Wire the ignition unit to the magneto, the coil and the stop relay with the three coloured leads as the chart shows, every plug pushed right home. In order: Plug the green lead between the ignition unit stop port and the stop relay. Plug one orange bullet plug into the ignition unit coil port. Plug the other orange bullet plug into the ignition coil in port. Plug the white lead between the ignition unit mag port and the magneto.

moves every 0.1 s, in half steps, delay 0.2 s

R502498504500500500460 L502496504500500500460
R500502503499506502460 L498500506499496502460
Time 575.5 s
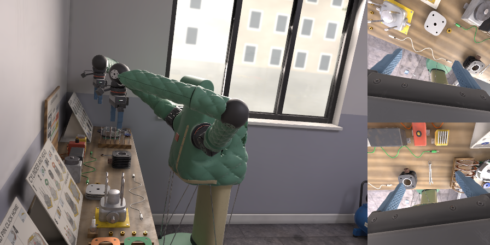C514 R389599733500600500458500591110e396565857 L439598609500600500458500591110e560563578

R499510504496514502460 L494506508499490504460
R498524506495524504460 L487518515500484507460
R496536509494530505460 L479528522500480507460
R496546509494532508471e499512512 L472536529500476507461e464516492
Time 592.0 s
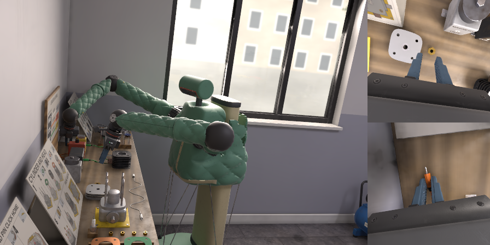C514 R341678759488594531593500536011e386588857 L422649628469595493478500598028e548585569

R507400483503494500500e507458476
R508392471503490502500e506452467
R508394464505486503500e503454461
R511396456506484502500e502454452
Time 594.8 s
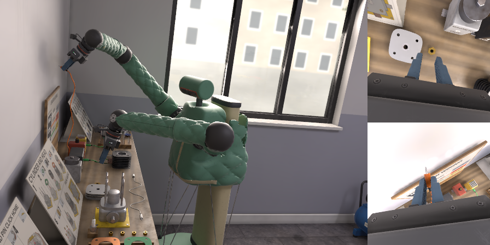C514 R359550674434575508512500599011e411532795 L422649628469595493478500598028e548585569

R501420496e522486459
R499442502e517492465
R499462502
R500478503
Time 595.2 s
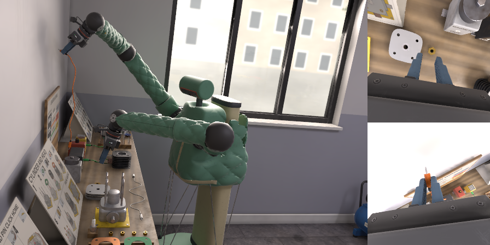C514 R358531671432574505508500600011e417527789 L422649628469595493478500598028e548585569

R499490504
hold
hold
hold
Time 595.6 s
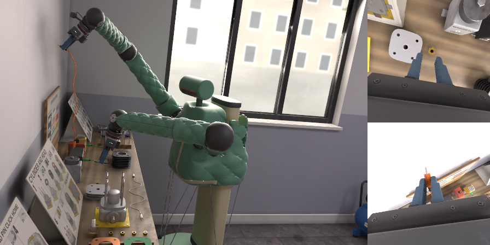C514 R358528671432573505508500600011e419526787 L422649628469595493478500598028e548585569

hold
hold
hold
R503496507
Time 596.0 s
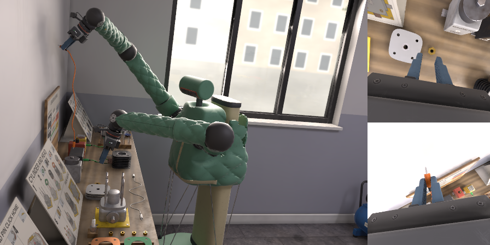C514 R358528671432573505508500600011e419526787 L422649628469595493478500598028e548585569

hold
hold
hold
hold
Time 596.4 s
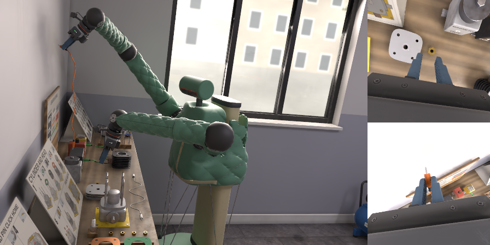C514 R358528671432573505508500600011e419526788 L422649628469595493478500598028e548585569

hold
R503498502
R509498501
R514498500
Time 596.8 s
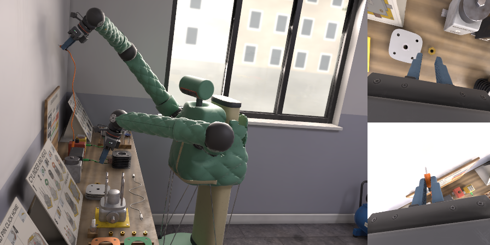C514 R358528671432573505508500600011e419526788 L422649628469595493478500598028e548585569

R520496499
R526496498
R531496498
R540498496
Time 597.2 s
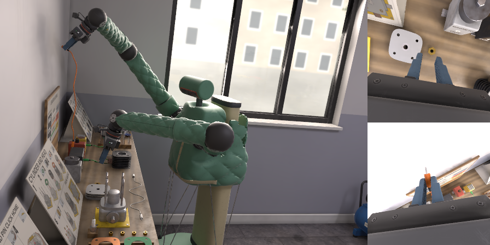C514 R361528670432573505508500600011e419526787 L422649628469595493478500598028e548585569

R545498495
R552496493
R557496492
R564496489
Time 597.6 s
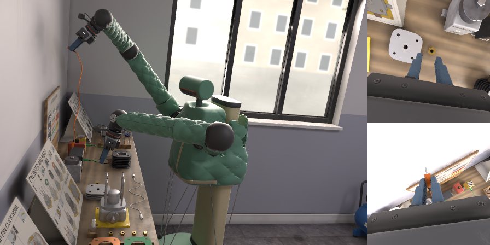C514 R369528669432573505508501600011e421524787 L422649628469595493478500598028e548585569

R568498487
R576498485
R578496487e524488473
R581496486e527486472
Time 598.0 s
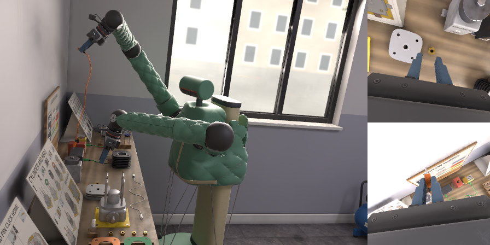C514 R383528665432573505508500600011e425522786 L422649628469595493478500598028e548585569

R579498485e538478473
R572498488e549474476
R566498490e541480477
R557508492e519494477
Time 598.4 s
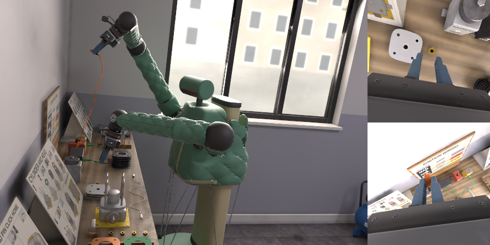C514 R399528662432573505508500600011e432517783 L422649628469595493478500598028e547585569

R550522491
R543544494
R540564496
R534576497
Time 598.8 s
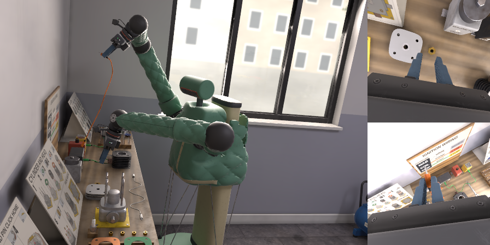C514 R411531659432573505508501600011e439513782 L422649628469595493478500598028e547585569

R528576498e484514481
R523570499e485514482
R517560500e484514481
R509542501e485514482
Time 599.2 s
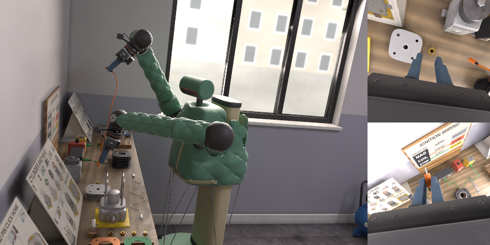C514 R418547658432573505508500600011e437514781 L422649628469595493478500598028e547585569

R505524503
R502508504
R502500504
hold
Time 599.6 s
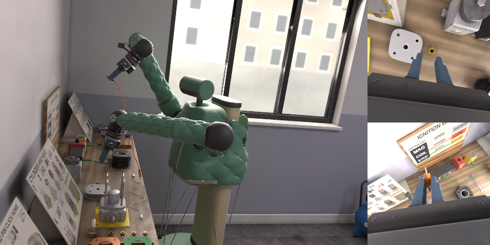C514 R419556657432573505508500600011e436515780 L422649628469595493478500598028e547585569

hold
hold
hold
R499508512
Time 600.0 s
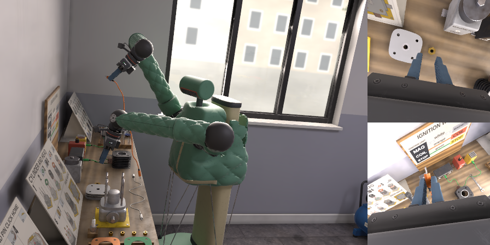C514 R419556657432573505508500600011e435516780 L422649628469595493478500598028e547585569

R495520524500500497500
R490540542499500494500
R484556557499500492500
R480566569499500492500e452524547
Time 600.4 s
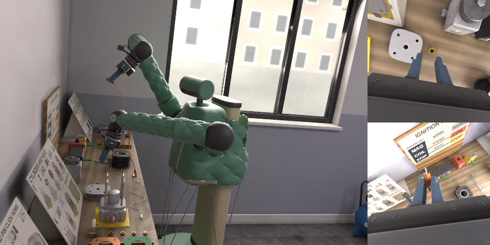C514 R418559660433574505508501600011e434516782 L422649628469595493478500598028e547585569

R480568577500500490500e454526555
R481572582500500490500e450530560
R481570579500500490500e450536557
R479570578500500490500e451538559
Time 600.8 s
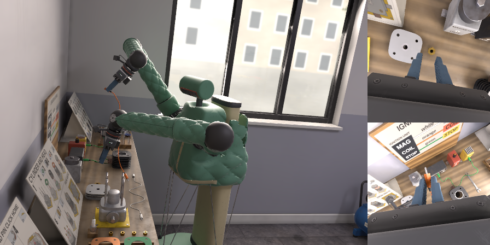C514 R414574674438578504508501600011e425520795 L422649628469595493478500598028e547585569

R478572580500500490500e452542561
R478568580500500490500e456542562
R479570581500500490500e457544565
R479570581500502490500e458548563
